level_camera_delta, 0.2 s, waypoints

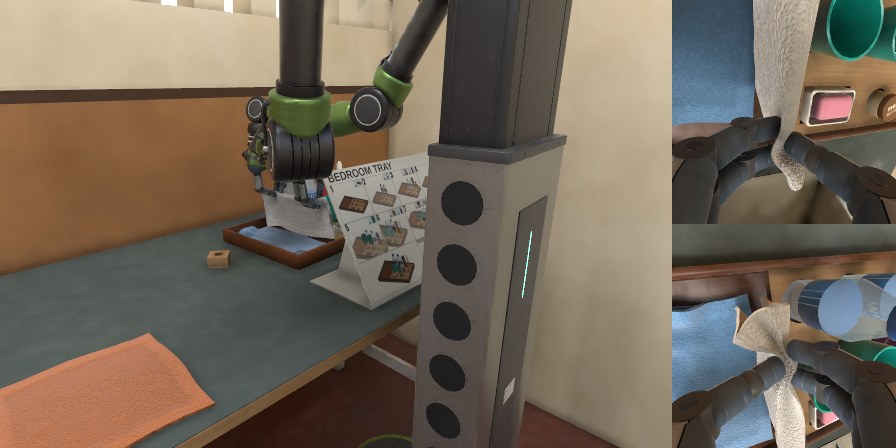R -182 312 1265, 27 91 30, 61 -41 68, 1, tips 0 -7 141, 12 10 145, -12 11 145. L -55 312 1154, 27 91 30, 60 -41 69, 0, tips 0 8 142, 12 -8 144, -12 -8 145. Base. Camera 448, 0 31 95, 100 0 0

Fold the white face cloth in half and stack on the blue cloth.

R494515494500500500499t500513493i500486494m500487494 L495515494t500485492i500512494m500513494 B500500500
